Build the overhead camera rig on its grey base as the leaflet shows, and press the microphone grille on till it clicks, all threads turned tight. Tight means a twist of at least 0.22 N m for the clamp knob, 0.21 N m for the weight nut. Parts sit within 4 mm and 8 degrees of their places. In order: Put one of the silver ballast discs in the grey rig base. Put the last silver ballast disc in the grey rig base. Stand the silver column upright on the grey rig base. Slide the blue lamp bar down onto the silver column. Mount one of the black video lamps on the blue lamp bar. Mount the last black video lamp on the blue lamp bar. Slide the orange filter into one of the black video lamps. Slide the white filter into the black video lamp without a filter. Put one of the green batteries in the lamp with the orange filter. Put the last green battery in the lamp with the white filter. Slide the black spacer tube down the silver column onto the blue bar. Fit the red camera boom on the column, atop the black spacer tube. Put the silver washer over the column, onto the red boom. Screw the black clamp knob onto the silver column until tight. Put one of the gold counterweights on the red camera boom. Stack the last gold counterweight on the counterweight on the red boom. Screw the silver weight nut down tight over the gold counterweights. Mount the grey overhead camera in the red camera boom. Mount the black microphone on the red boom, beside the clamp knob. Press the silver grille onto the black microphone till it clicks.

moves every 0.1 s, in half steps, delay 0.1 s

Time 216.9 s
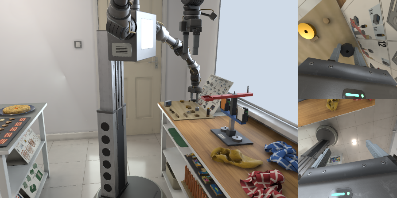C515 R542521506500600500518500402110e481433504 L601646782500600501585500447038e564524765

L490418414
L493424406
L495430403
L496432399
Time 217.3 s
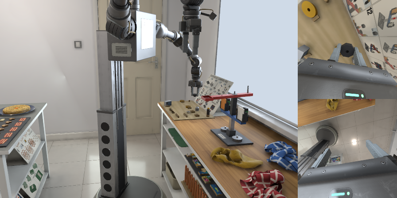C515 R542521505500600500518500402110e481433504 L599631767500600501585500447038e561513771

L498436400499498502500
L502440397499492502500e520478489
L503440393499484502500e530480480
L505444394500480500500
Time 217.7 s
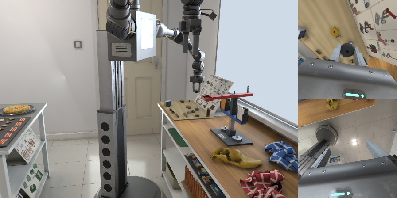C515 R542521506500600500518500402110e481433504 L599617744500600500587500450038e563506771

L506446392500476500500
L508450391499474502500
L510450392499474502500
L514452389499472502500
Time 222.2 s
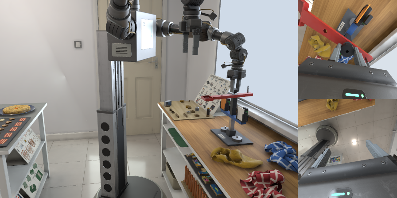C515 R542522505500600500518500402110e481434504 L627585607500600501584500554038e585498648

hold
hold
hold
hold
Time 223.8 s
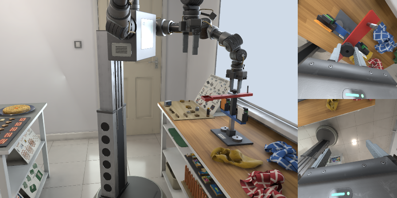C515 R542521505500600500518500402110e481433504 L627586607501600500541500409038e586494649

L497506501501614503500e498510495
L497506501501614503500e498506495
L497506503501612503500e500506496
L497506503501612503500e496504498
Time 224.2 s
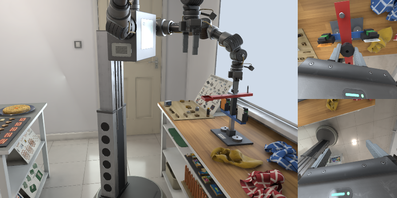C515 R542521505500600500518500402110e481433504 L628586607501600500475500403038e586495649

L497506503501612503500e496506498
L497506503501612503500e500506496
L497506503501614503500e500504496
L498506504502614501500e498502499
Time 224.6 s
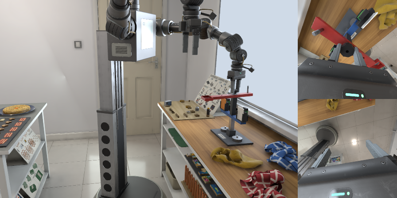C515 R542522505500600500518500402110e481433504 L627586607500600500410500457038e586495649

L498506504502612501500e499504497
L498506504502612501500e499504497
L498506504502612501500
L498506504502612501500
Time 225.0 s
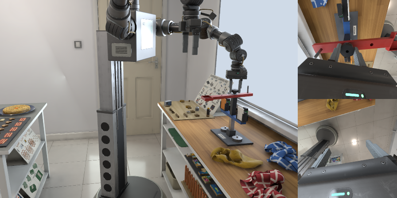C515 R542521505500600500518500402110e481433504 L627586607500600500405500532038e586494650

L500506504502606501500
L500506504502570501500
L500504504502530501500
Le499510497
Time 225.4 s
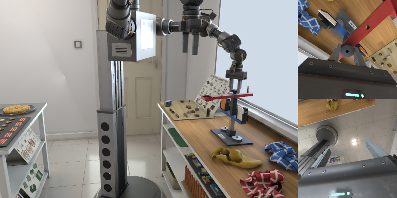C515 R542521505500600500518500402110e481433504 L627586607500600500439500579038e586491650

hold
hold
hold
L499506502502500501511
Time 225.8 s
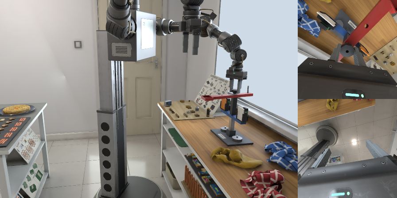C515 R542522505500600500518500402110e481433504 L627586607500600500440500580038e586492650

hold
hold
hold
hold
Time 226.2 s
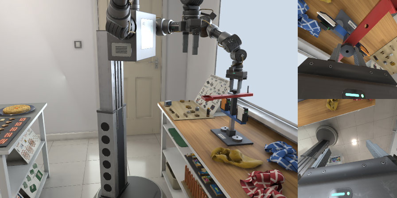C515 R542521505500600500518500402110e481433504 L627586607500600500440500580040e586492649

hold
L499498502500476500500
L497498501501436498500
L499498502501402498500
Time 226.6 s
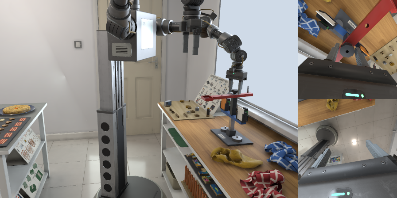C515 R542522505500600500518500402110e481433504 L627587607500600500431500573049e586493650

L500500500500388500500
L502500501500388500500
L500502500500388500500
L500500500500388500500
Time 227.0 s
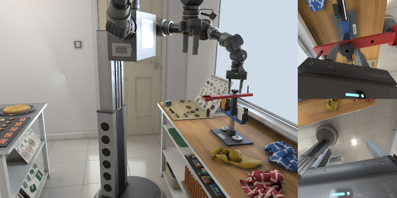C515 R542522505500600500518500402110e481433504 L627587607500600500400500505049e585498649

L497500501502390501500
L497500501502388501500e492508492
L498500499500388500500e504498502
L501498503501386498500e506496507
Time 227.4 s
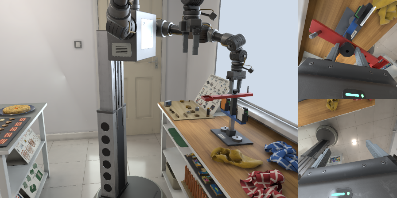C515 R542522505500600500518500402110e481433504 L627587607499600501425500434049e584500647

L502500501501386498500e500500500
L499502502500388500500e501504498
L500500500500388500500e499502497
L500500500500388500500e500500500
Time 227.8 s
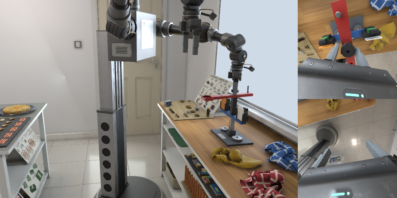C515 R542521505500600500518500402110e481433504 L627587607500600500485500401049e584501648

L498500499501388498500e502500501
L500498500500388500500e502498501
L499500502500388500500e502500501
L499500502500388500500e501500498
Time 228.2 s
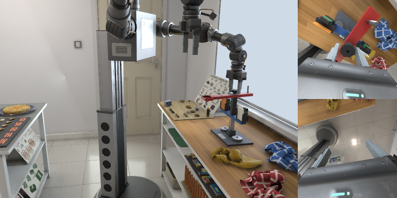C515 R542521505500600500518500402110e481433504 L627587607500600500559500420049e584501648

L499500502500388500500e500498500
L500500500500388500500e501500498
L500500500502388501500e497498497
L498498499500386500500
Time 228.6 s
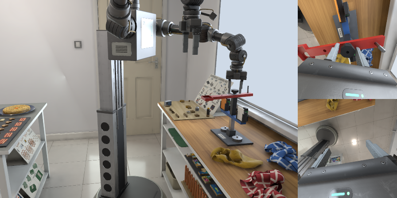C515 R542522505500600500518500402110e481434504 L627587607500600500600500494049e584501648

L500496500500386500500e500498500
L499500502500386500500e500500500
L499500502500388500500e501500498
L499502502500386500500e502502501
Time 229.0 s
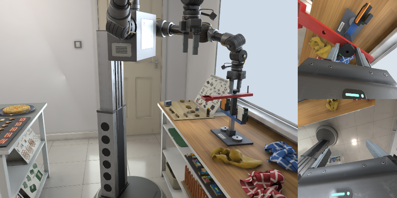C515 R542521505500600500518500402110e481433504 L627587607500600500581500559049e584500647

L500500500500388500500e501502498
L500500500500412500500
L500498500500452500500
hold
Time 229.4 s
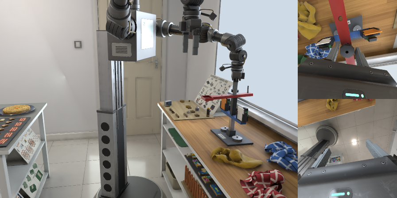C515 R542522505500600500518500402110e481433504 L627587607500600500516500599049e584501647

hold
L500500500500500500484
hold
L500500500
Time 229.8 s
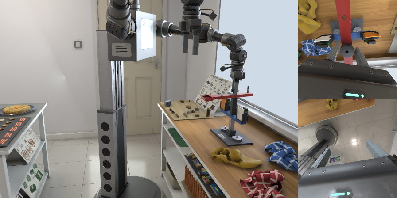C515 R542521505500600500518500402110e481433504 L627587607500600500514500599049e584502647

hold
hold
hold
L501500503500524500500
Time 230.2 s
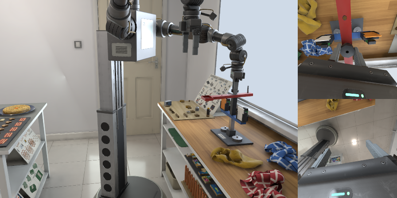C515 R542522505500600500518500402110e481433504 L627587607500600500514500599038e584502647

L499500502500568500500
L500500500500604500500e509474510
L500500500500618500500
L500500500500618500500
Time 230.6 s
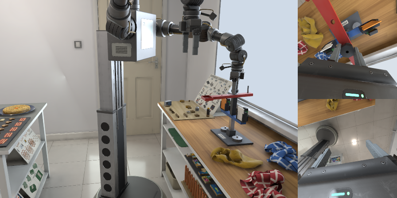C515 R542522505500600500518500402110e481433504 L627587607500600500568500573038e585498648

L499500502500618500500e501486507
L499500502500618500500e503496503
L500500500499618502500e498500499
L498500499499620502500e499500497
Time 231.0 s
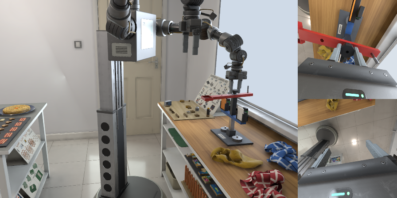C515 R542522505500600500518500402110e481433504 L627587607500600500600500500038e585496649

L498500499499618502500e496500498
L497500501499618502500e499498502
L497500501499618502500e499502502
L497500501499618502500e503502499
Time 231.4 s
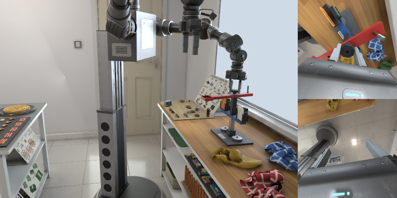C515 R542522505500600500518500402110e481433504 L627587607500600500575500433038e585495649

L497500501499618502500e500500500
L497500501500618500500e500498500
L497500501500618500500e500502500
L499500502500618500500e500504500
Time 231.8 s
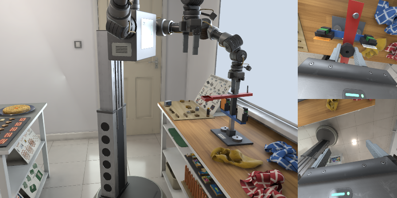C515 R542521505500600500518500402110e481433504 L627587607500600500502500400038e586495649

L499500502501618503500e498502495
L499500502501618503500e498500495
L499498502499620502500e499500502
L499498502499618502500e500500500
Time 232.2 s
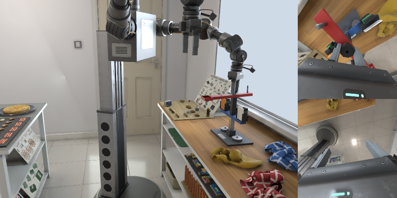C515 R542521505500600500518500402110e481433504 L627587607500600501421500439038e585495649

L499498502499618502500e497500501
L497498501500618500500e502500501
L497498501499618502500
L497498501499620502500e500498500
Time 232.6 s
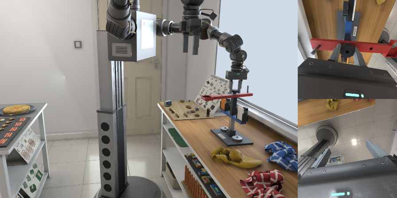C515 R542521505500600500518500402110e481433504 L627587607500600501401500517038e586495649

L497498501499618502500
L500498500499618502500
L500498500501620503500
L499498502502594501500
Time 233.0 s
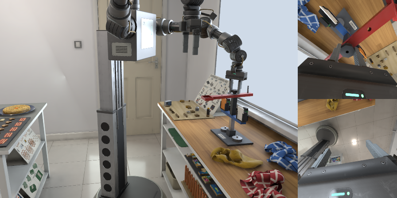C515 R542522505500600500518500402110e482433504 L627587607500600500446500584038e585492649

L497498501500550500500
hold
hold
L499498502
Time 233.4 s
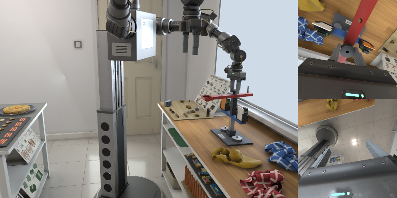C515 R542522505500600500518500402110e482433504 L627587607500600500466500594038e585490649

hold
hold
hold
L499496502
hold
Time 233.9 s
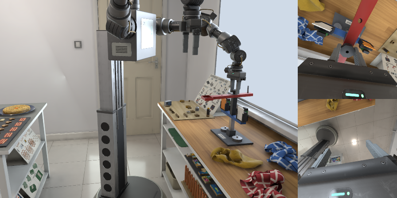C515 R542522505500600500518500402110e482433504 L627587607500600500466500594038e586490649

hold
L499496502502500501511
hold
hold
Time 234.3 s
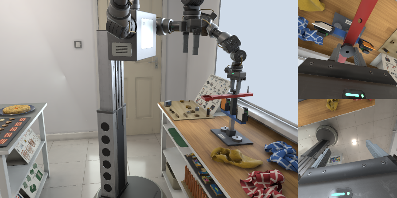C515 R543522505500600500518500402110e482433504 L627587607500600500465500594039e585490649

L497498501500500500500
L499500502500476500500
L500502500500434500500
L500502500500402500500
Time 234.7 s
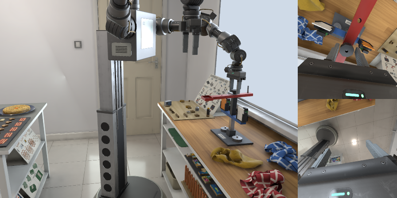C515 R542521505500600500518500402110e482433504 L627586607500600500455500589049e585491649

L500500500500390500500
L500498500500388500500
L500500500500388500500e496534494
L499500502501388498500
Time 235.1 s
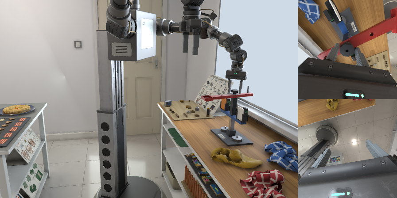C515 R542522505500600500518500402110e481433504 L627587607500600500406500534049e585497649

L499502502503388499500
L499500502502388501500e493512491
L498500499500388500500
L500498500501388498500e501498503
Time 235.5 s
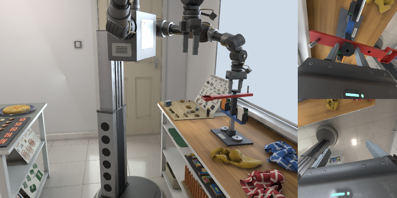C515 R542522505500600500518500402110e481434504 L627587607499600501410500457049e584500648

L500500500501388498500
L499500502500388500500e501500503
L499500502500388500500e501498503
L502498501500388500500e501496503
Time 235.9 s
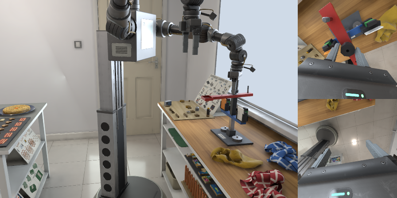C515 R542521505500600500518500402110e481433504 L627587607500600500466500406049e584500648

L500500500500388500500e502498501
L498500499500388500500e501498503
L500500500501386498500e499500502
L500500500501386498500e498504499
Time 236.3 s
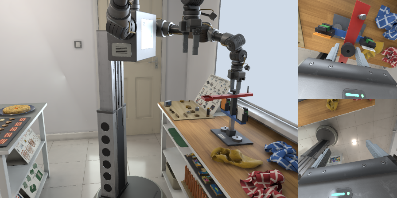C515 R542521505500600500518500402110e481433504 L627587607499600500533500406049e585500648

L499500502500388500500e501504498
L500500500500388500500e499500497
L500500500500388500500e500498500
L498500499500388500500e499500502
